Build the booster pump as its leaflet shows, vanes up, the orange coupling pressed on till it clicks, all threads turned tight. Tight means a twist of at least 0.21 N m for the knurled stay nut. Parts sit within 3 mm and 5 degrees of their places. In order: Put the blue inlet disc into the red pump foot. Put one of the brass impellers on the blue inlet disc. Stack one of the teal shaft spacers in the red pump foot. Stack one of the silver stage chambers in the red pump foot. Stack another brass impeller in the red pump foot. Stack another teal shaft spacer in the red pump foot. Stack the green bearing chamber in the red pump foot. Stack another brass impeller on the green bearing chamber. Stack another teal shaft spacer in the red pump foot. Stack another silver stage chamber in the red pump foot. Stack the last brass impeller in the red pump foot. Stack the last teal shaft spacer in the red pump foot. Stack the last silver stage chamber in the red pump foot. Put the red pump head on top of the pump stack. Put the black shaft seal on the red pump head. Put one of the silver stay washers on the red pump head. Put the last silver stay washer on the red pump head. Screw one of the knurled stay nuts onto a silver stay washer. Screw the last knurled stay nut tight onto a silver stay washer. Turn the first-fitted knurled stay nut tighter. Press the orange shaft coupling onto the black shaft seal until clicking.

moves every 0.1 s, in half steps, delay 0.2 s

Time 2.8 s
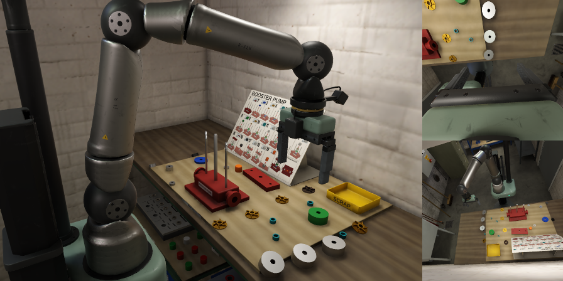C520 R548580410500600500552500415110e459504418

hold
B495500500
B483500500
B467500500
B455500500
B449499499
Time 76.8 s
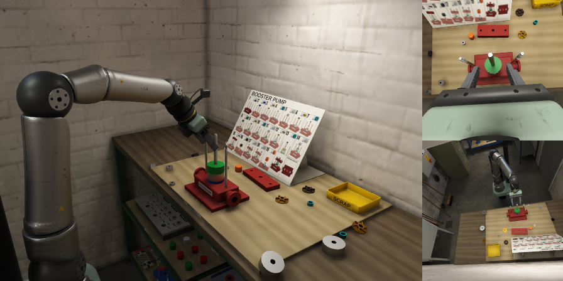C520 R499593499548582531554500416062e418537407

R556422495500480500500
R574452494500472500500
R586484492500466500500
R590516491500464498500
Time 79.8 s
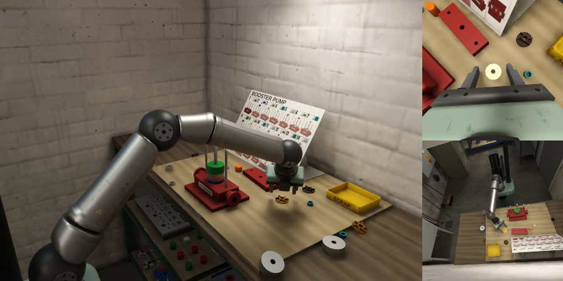C520 R558641492510582557598500482062e469565435

R500514500
hold
hold
R500498500500500500478
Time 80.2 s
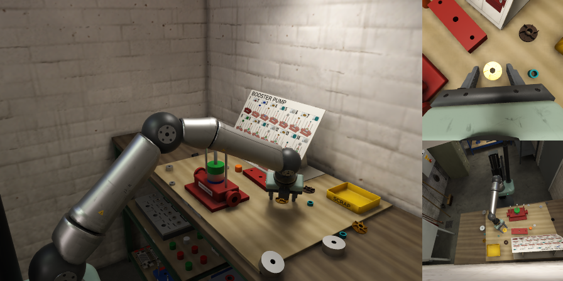C520 R558645492511582556598500481062e470566435

hold
R500500500
hold
hold
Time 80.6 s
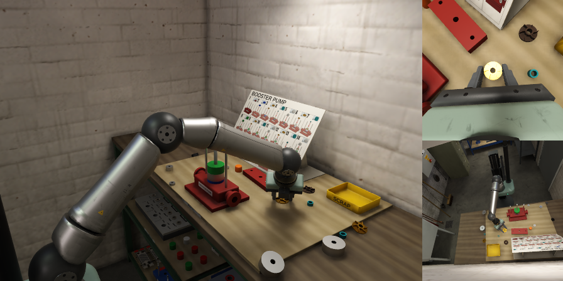C520 R558644492511582556598500481043e470566435

hold
R500486500
R498468500
R488444502
R477426507
R461416510
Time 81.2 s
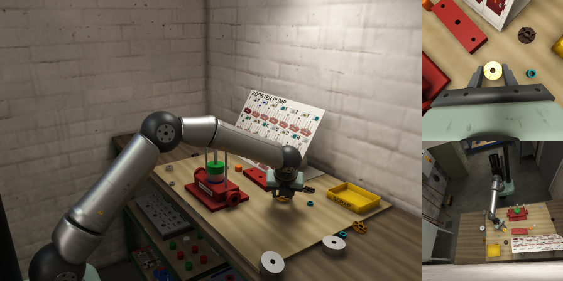C520 R557640492511582556598500481043e468563434

R447418512e446458492
R441418511e441458489
R438418514e444460482
R440418514e445464480
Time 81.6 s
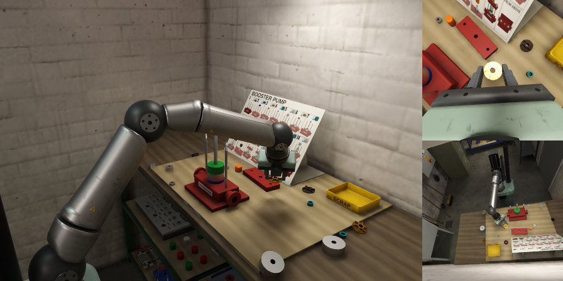C520 R548621494511582556598500481043e456554432

R438420514e445468480
R435422513500504502500
R436424514500512502500
R436430514500520500500
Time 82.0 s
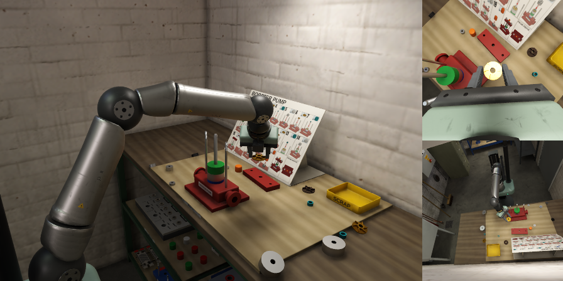C520 R534603497511582556598500480043e443546427

R436436514500528500500
R441448511500532500500
R451464509500534500500
R461474508500534500500
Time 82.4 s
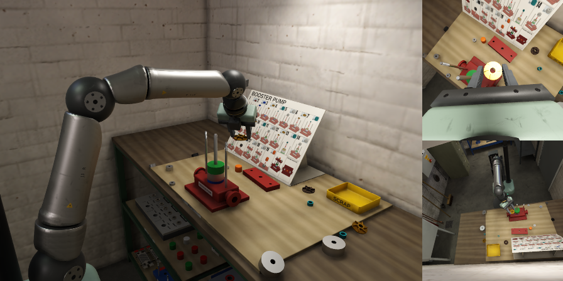C520 R519588500521582553593500464043e430540419

R465482507498536500500
R469488506500536500500
R473492505500536500500
R476496503500536502500
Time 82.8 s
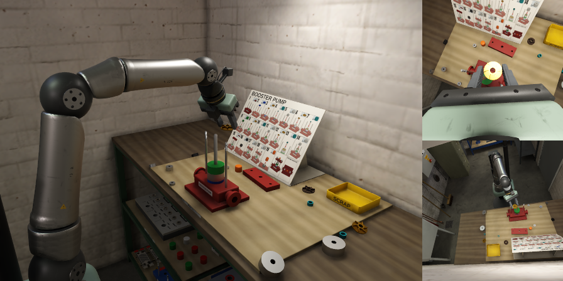C520 R511583502534582545580500440043e423538414

R476498503500534502500
R480504500500530500500
R484514501500526500500
R490522502500516500500
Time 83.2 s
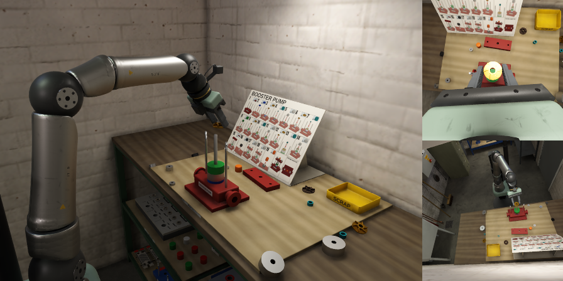C520 R505582503545582535561500421042e420538413

R496526501500506500500
R500518498500502500500
R500508500
hold
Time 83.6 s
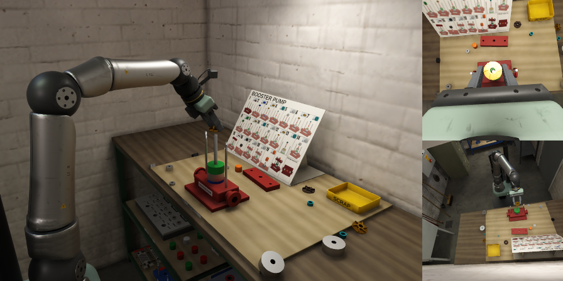C520 R503587503548582530553500415042e420538414

hold
hold
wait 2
R500508500
R500516498
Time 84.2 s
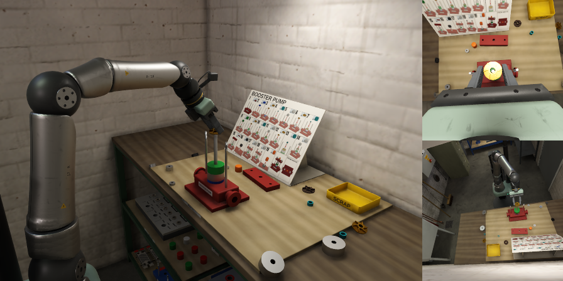C520 R503587503548582530553500415042e420538414

R500520498
R500520500
R500532500
R500546500
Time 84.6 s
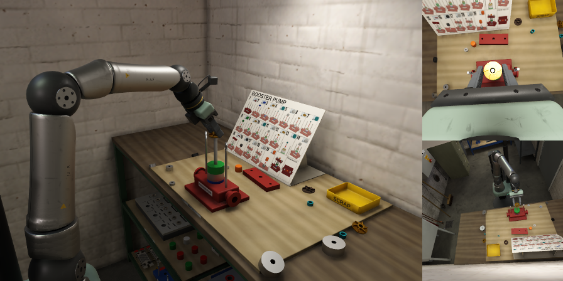C520 R503591503548582530553500415042e420538414

R500564500
R500576500
R500574500
R500562500
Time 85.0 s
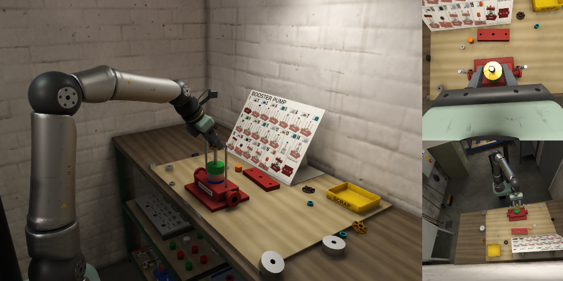C520 R503605503548582530553500415042e420538416

R500542500
R500524500
R500510500
hold
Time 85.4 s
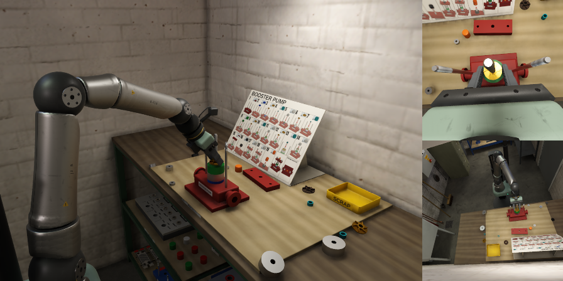C520 R503615503548582530553500415042e420539419

R500502500500500502500
hold
hold
R500502500500500500514
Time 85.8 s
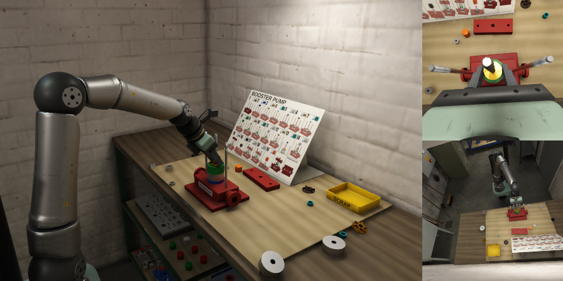C520 R503615503548582531553501415042e420539419

hold
hold
hold
R500496500
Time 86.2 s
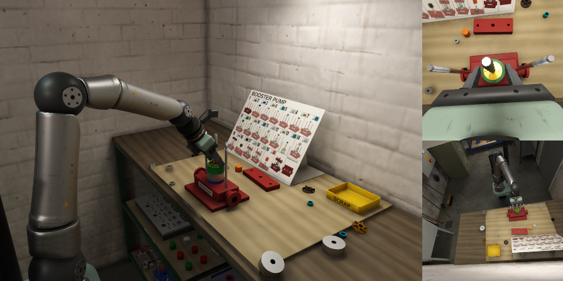C520 R503616503548582531553501415056e420539419

R500486500
R500470500
R500444500
R504422499500502500481
R514410497500504500500
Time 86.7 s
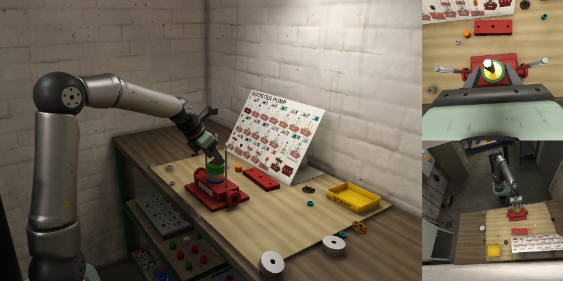C520 R503611503548582531553501415056e420538416

R527412493500506498500
R550436486500510498500e504504522
R572464482500514500500
R586490481500514500500
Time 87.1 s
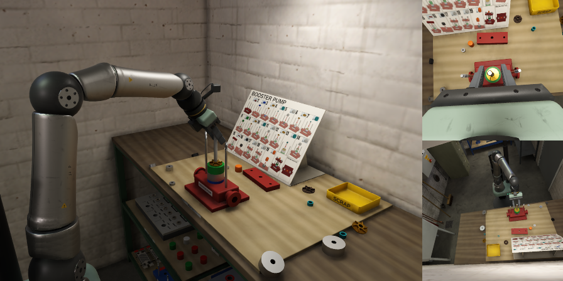C520 R508592501550582529550501413037e421538417

R595510476500514500500
R593528476500510498500
R589540477500508498500
R586548479
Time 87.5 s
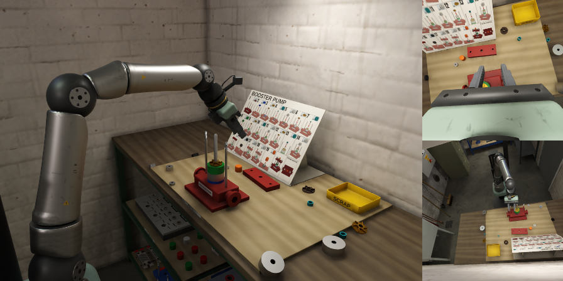C520 R527591497552582523540500408037e428542427

R582556482500502500500
R578560481
R576562481
R574564482
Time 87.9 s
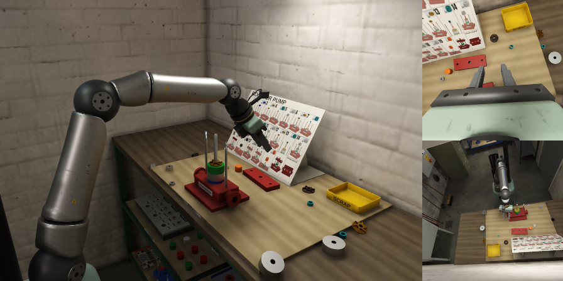C520 R546602492553582521537500407037e439548434

R574564482
R574564482
R574564482
R570562482
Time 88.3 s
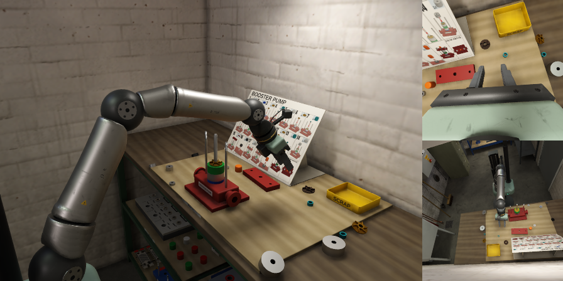C520 R563617488553582521537500407037e452555438

R562556484
R545540489
R527524495
R512510498
